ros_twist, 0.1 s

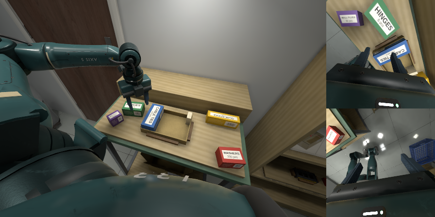R 292 -297 271, 0 0 -100, 0 -100 0, 110. L 363 347 137, 0 1 -100, 88 -47 0, 59. Base. Head 34 46. Camera 96 45 510, 58 39 -71, 56 -83 0

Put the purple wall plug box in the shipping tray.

right_twist: {linear: {x: 0.000, y: 0.000, z: 0.000}, angular: {x: 0.00, y: 0.00, z: 0.00}}
right_gripper: {position: 0.110}
left_twist: {linear: {x: -0.053, y: 0.081, z: -0.025}, angular: {x: 0.00, y: -0.01, z: 1.40}}
left_gripper: {position: 0.059}
cmd_vel: {linear: {x: 0.000, y: 0.000}, angular: {z: 0.00}}
head: {pan: 0.00, tilt: 0.00}
